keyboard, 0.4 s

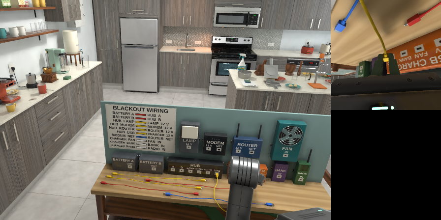R 516 897 1100, 46 75 48, -73 0 69, 12. Base. Camera 983, 1 40 92, 100 -2 0

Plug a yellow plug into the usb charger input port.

> a65 f9 w14 q23 x12
